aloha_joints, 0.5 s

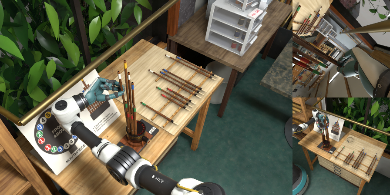R joints 57 4 33 -90 -103 1, 516 -427 345, -81 -59 4, 59 -80 3, 4, tips 15 37 124, 24 56 126, 7 56 126, -10 43 56, -22 42 51. Torso joints 360. Base. Camera 6 72 1136, 40 -51 -76, -79 -61 0
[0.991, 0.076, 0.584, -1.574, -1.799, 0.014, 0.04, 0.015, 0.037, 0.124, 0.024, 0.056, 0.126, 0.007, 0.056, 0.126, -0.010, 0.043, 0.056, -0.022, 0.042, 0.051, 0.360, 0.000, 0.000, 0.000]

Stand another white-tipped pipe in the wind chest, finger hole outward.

[0.967, 0.080, 0.606, -1.537, -1.789, 0.032, 0.00, 0.017, 0.052, 0.119, 0.023, 0.048, 0.123, 0.006, 0.051, 0.123, -0.010, 0.043, 0.056, -0.021, 0.041, 0.052, 0.360, 0.000, 0.000, 0.000]
